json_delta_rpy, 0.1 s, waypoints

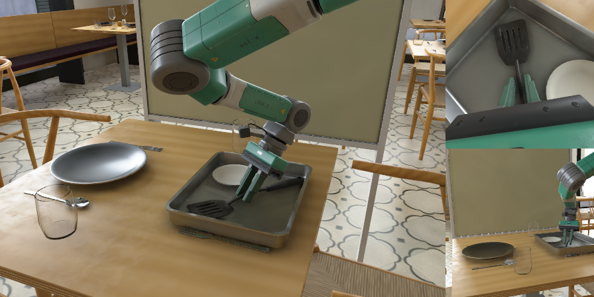R 243 -182 22, 35 44 -83, 78 -62 0, 20. Base. Camera 20 574 497, 32 -86 -41, -94 -35 0

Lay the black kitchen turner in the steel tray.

{"arm": {"position": {"x": 0.0, "y": 0.0, "z": 25.0}, "rotation": {"roll": -0.1, "pitch": 0.1, "yaw": 0.0}}, "base": {"forward": 0.3, "left": 0.0, "turn_left": 0.0}}
